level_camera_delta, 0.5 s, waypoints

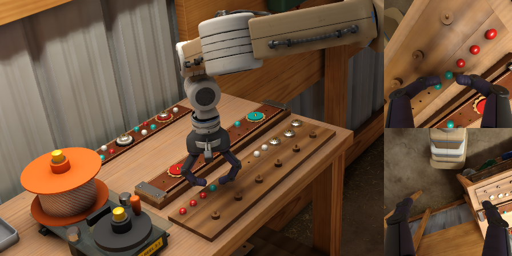R 466 413 1164, 0 100 0, -93 0 -38, 126, tips 0 -74 146, 0 74 147. L -31 690 954, 0 100 0, -100 0 -4, 25, tips 0 21 130, 0 -20 131. Base. Camera 717, -6 49 87, 99 11 0

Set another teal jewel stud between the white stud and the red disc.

R500500500 L499517500500500500485t500493500i500509500
